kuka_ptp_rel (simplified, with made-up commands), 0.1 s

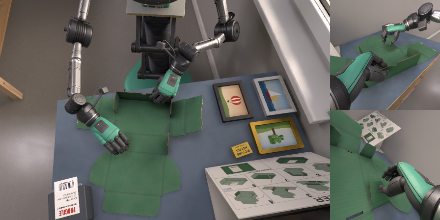R joints 58 17 -32 57 80 -51 -54, 694 -63 858, 24 35 -91, 52 74 42, 24, tips 15 28 124, 21 66 125, 4 67 125, -12 67 122, -28 69 109. L joints 23 28 -27 121 32 -65 44, 493 34 878, 5 -52 -85, -99 11 -12, 0, tips 18 -45 122, 21 -57 126, 3 -55 124, -12 -53 121, -28 -52 109. Torso joints 225. Base. Camera 881 112 1626, -40 -3 -92, -8 100 0

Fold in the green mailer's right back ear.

R: GRIP(24.8)
